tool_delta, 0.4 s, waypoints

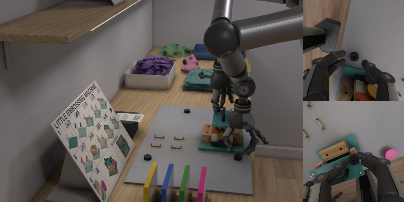R 267 631 1609, 0 100 1, 51 -1 86, 33, tips 0 -24 144, 23 15 144, 0 26 147, -23 84 143. L 313 711 1399, -1 100 1, -100 -1 -2, 40, tips 0 30 145, 23 -28 147, 0 -28 147, -23 -103 129. Base. Camera 765, 0 35 94, 100 1 0

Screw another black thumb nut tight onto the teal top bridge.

R503507501500500390495t500502501i500505503m500495500r500518486 L500500501500500500501t500500500i500500500m500500499r500501500 B500500500
